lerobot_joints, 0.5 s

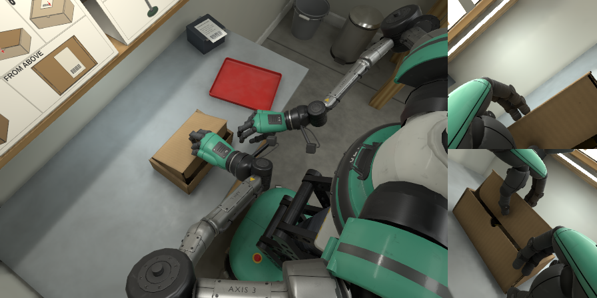R joints 48 65 -97 134 -31 -41 89, 349 -65 80, 38 26 -89, 73 50 46, 22, tips 15 28 125, 23 66 125, 6 65 125, -10 40 66, -22 39 60. L joints 82 37 -121 127 -10 -86 113, 438 53 123, 53 -3 -85, -85 5 -53, 40, tips 15 -19 124, 24 -74 125, 7 -74 125, -10 -40 66, -22 -39 60. Torso joints 316. Base. Camera 227 320 814, 20 -38 -90, -83 -55 5
{"right_j1.pos": 48.2, "right_j2.pos": 65.3, "right_j3.pos": -97.2, "right_j4.pos": 134.2, "right_j5.pos": -31.0, "right_j6.pos": -41.5, "right_j7.pos": 89.2, "right_grip.pos": 23, "right_thumb_x.pos": 15.0, "right_thumb_y.pos": 28.1, "right_thumb_z.pos": 124.6, "right_index_x.pos": 23.4, "right_index_y.pos": 65.6, "right_index_z.pos": 125.4, "right_middle_x.pos": 6.1, "right_middle_y.pos": 65.2, "right_middle_z.pos": 125.4, "right_ring_x.pos": -9.8, "right_ring_y.pos": 40.0, "right_ring_z.pos": 65.8, "right_little_x.pos": -21.6, "right_little_y.pos": 39.4, "right_little_z.pos": 60.0, "left_j1.pos": 82.2, "left_j2.pos": 36.9, "left_j3.pos": -120.6, "left_j4.pos": 126.5, "left_j5.pos": -9.8, "left_j6.pos": -86.5, "left_j7.pos": 113.1, "left_grip.pos": 42, "left_thumb_x.pos": 14.7, "left_thumb_y.pos": -19.0, "left_thumb_z.pos": 124.2, "left_index_x.pos": 23.6, "left_index_y.pos": -74.1, "left_index_z.pos": 125.2, "left_middle_x.pos": 6.6, "left_middle_y.pos": -74.0, "left_middle_z.pos": 125.2, "left_ring_x.pos": -9.8, "left_ring_y.pos": -40.2, "left_ring_z.pos": 66.2, "left_little_x.pos": -21.5, "left_little_y.pos": -39.2, "left_little_z.pos": 59.9, "t1.pos": 315.6, "forward.pos": 0.0, "left.pos": 0.0, "turn_left.pos": 0.0}

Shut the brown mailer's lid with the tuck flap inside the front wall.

{"right_j1.pos": 46.7, "right_j2.pos": 74.8, "right_j3.pos": -93.4, "right_j4.pos": 139.1, "right_j5.pos": -32.4, "right_j6.pos": -46.0, "right_j7.pos": 95.4, "right_grip.pos": 23, "right_thumb_x.pos": 15.1, "right_thumb_y.pos": 28.4, "right_thumb_z.pos": 124.8, "right_index_x.pos": 23.4, "right_index_y.pos": 65.2, "right_index_z.pos": 125.4, "right_middle_x.pos": 6.1, "right_middle_y.pos": 64.8, "right_middle_z.pos": 125.4, "right_ring_x.pos": -9.8, "right_ring_y.pos": 40.1, "right_ring_z.pos": 66.3, "right_little_x.pos": -21.4, "right_little_y.pos": 39.4, "right_little_z.pos": 60.1, "left_j1.pos": 80.5, "left_j2.pos": 36.0, "left_j3.pos": -122.3, "left_j4.pos": 125.7, "left_j5.pos": -10.5, "left_j6.pos": -86.8, "left_j7.pos": 115.1, "left_grip.pos": 42, "left_thumb_x.pos": 14.8, "left_thumb_y.pos": -18.4, "left_thumb_z.pos": 124.5, "left_index_x.pos": 23.8, "left_index_y.pos": -74.4, "left_index_z.pos": 125.1, "left_middle_x.pos": 6.8, "left_middle_y.pos": -74.5, "left_middle_z.pos": 125.1, "left_ring_x.pos": -9.7, "left_ring_y.pos": -40.2, "left_ring_z.pos": 65.2, "left_little_x.pos": -21.3, "left_little_y.pos": -39.2, "left_little_z.pos": 59.4, "t1.pos": 314.7, "forward.pos": 0.1, "left.pos": 0.0, "turn_left.pos": 0.0}
